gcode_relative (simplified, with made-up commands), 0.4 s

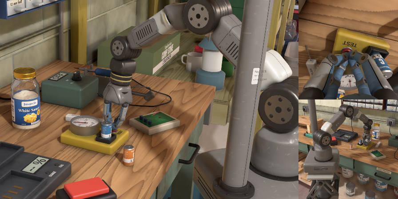R 379 320 50, -2 13 -99, -43 90 13, 0, tips 0 -4 123, 6 0 123, 0 5 124, -6 0 124. Camera -881 589 640, 89 -26 -37, -26 -96 6

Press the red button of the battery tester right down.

G91 G1 X-1.0 Y-1.1 Z18.7
M100 (thumb) 0.0 -42.2 20.7
M100 (index) 47.2 0.0 32.8
M100 (middle) 0.0 48.8 34.2
M100 (ring) -48.8 0.0 33.8
